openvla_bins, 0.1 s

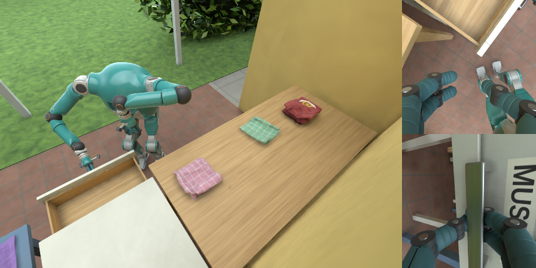R -661 277 1196, 56 83 -10, 30 -31 -90, 0, tips 0 -2 142, 12 3 143, -12 3 142. L -390 2 1080, -2 65 76, -92 -30 23, 32, tips 0 25 145, 12 -24 146, -12 -24 146. Base. Camera 1763, 2 -65 -76

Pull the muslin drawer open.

126 127 129 128 128 128 0 128 128 128 128 128 128 128 128 128 128 128 128 128 128 128 65 128 128 128 128 128 128 128 128 128 128 128 128
